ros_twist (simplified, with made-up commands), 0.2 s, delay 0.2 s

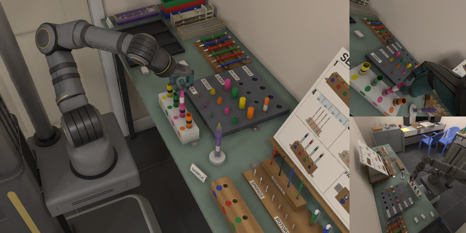R 359 -11 132, 0 0 -100, 100 1 0, 2, tips 13 29 105, 13 50 106, 6 37 58. Base. Camera 57 -767 872, 24 65 -72, 92 -38 -4

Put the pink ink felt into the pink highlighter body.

twist: {linear: {x: -0.001, y: -0.002, z: -0.063}, angular: {x: 0.00, y: 0.00, z: 0.00}}
gripper: {position: 0.000}
thumb: {thumb_x: 0.000, thumb_y: 0.000, thumb_z: 0.000}
index: {index_x: 0.000, index_y: 0.000, index_z: 0.000}
middle: {middle_x: 0.000, middle_y: 0.000, middle_z: 0.000}
cmd_vel: {linear: {x: 0.000, y: 0.000}, angular: {z: 0.00}}
